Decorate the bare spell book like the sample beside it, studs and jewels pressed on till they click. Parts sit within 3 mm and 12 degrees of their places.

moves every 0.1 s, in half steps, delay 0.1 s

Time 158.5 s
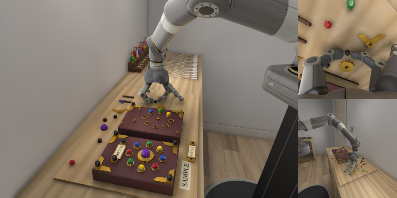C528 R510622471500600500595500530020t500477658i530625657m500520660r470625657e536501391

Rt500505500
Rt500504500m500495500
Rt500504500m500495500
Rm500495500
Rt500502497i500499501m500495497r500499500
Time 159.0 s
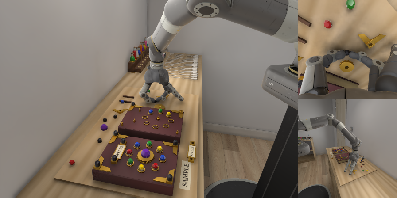C528 R510622471500600500595500530008t500483659i530625657m500514660r470625657e536501391

Rt500509493i500495505m500483489r500496503
Rt500516488i500493506m500473480r500493506
Rt500519487i500493506m500471478r500493506
R500498500t500521487i500492506m500469478r500494504
R500488500t500521486i500492506r500494504
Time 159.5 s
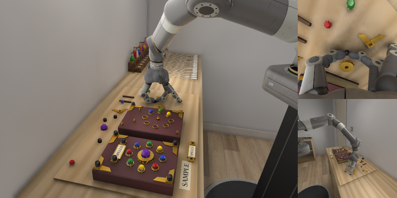C528 R510622471500600500595500530007t500483658i530618663m500513660r470615665e536501391

R501474496i500492506m500469477
R510454487499502502500i500492505r500499501
R520438471499504502500i500492505
R533434449500506500500i500493504r500503498
R544438427500508500500i500493504
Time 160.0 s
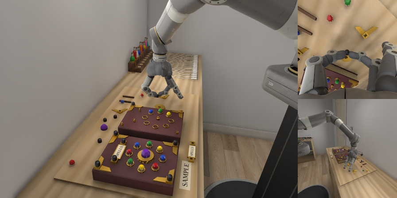C528 R513610467499600500596501528007t500483659i530606671m500513660r470607671e539493387

R553450414499510497500
R559466409499512497500i500495502e553462415
R558482409498512499500
R553494414498510499500i500497501
R545504430499508497500i500496502
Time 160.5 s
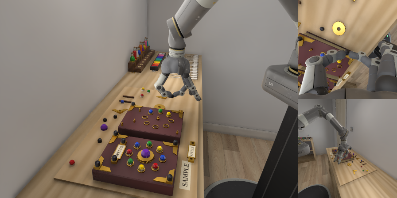C528 R528600443499600500598501518007t500483659i530598675m500513660r470606672e554479365

R535512445499506497500
R520516465
R511516483500502500500
R506510496
R503506499
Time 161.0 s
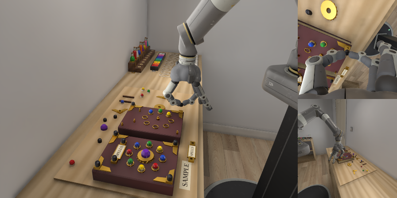C528 R535603432499600500599501514007t500483659i530595677m500513660r470606672e561478355

hold
R498500499
hold
hold
R500504500501500498500
R500508500
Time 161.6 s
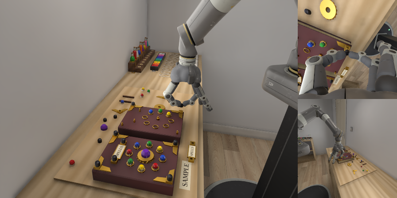C528 R535604432499600500599501514007t500483659i530595677m500513660r470606672e561478355

R500512500
R500514500
R500518500
R500520500
R500520500
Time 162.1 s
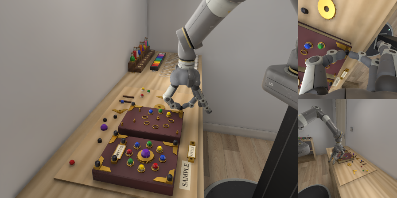C528 R535607432500600500599500514007t500483659i530595677m500513660r470606672e559481355

R500520500
R500520500
R500522500499500497500
R500522500
R500518500
